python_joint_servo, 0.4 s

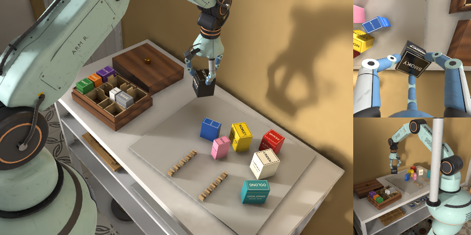R joints -5 47 75 -1 53 -55, 612 57 168, 1 0 -100, 49 87 0, 60, tips 0 -35 146, 34 19 146, -34 19 146. Torso joints 322. Base. Camera -69 -485 824, 51 49 -71, 73 -68 5
arm.servo_j([-0.094, 0.828, 1.313, -0.013, 0.920, -0.958])
arm.gripper.move(0.060)
arm.move_thumb(0.000, -0.035, 0.146)
arm.move_index(0.034, 0.019, 0.146)
arm.move_middle(-0.034, 0.019, 0.146)
torso.move(0.322)
base.move(0.000, 0.000, 0.000)

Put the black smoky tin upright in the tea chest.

arm.servo_j([-0.273, 0.726, 1.524, -0.028, 0.817, -1.020])
arm.gripper.move(0.045)
arm.move_thumb(0.000, -0.025, 0.143)
arm.move_index(0.017, 0.011, 0.141)
arm.move_middle(-0.017, 0.012, 0.141)
